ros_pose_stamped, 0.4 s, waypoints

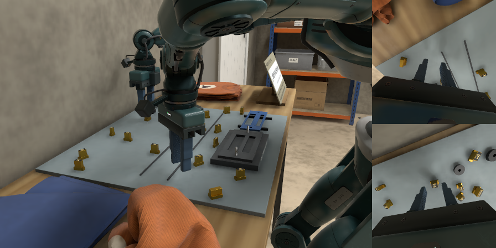R 616 -94 56, 0 1 -100, -8 -100 -1, 39. L 369 235 56, 0 -1 -100, 77 -64 1, 31. Base. Camera 144 796 355, 33 -88 -34, -94 -35 -1
right_pose: {position: {x: 0.6163, y: -0.0937, z: 0.0559}, orientation: {x: -0.999, y: 0.038, z: 0.001, w: 0.003}}
right_gripper: {position: 0.0386}
left_pose: {position: {x: 0.3694, y: 0.2349, z: 0.0564}, orientation: {x: 0.906, y: 0.423, z: 0.000, w: 0.005}}
left_gripper: {position: 0.0312}
base: {forward: 0.0000, left: 0.0000, turn_left: 0.000}

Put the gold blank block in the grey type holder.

right_pose: {position: {x: 0.6161, y: -0.0936, z: 0.0559}, orientation: {x: -0.999, y: 0.038, z: 0.001, w: 0.003}}
left_pose: {position: {x: 0.3454, y: 0.2446, z: 0.0786}, orientation: {x: 0.915, y: 0.403, z: 0.000, w: 0.005}}
base: {forward: -0.0001, left: 0.0000, turn_left: 0.000}
